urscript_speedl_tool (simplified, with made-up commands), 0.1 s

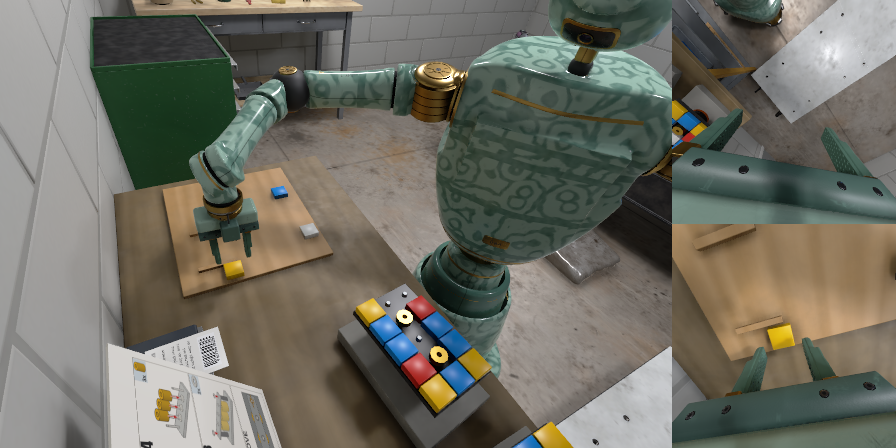R -174 556 511, 0 100 -1, 92 0 39, 50. L 612 368 142, 0 100 0, 92 0 -40, 110. Base. Camera 625, 5 67 74, 100 -7 0

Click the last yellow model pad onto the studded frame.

right: speedl(in_tool([0.003, -0.009, 0.070, 0.00, 0.00, 0.00]), a=5)
right: rq_move(139)
left: speedl(in_tool([0.000, 0.000, 0.000, 0.00, 0.00, 0.00]), a=5)
left: rq_move(0)
set_base([0.000, 0.000, 0.00])
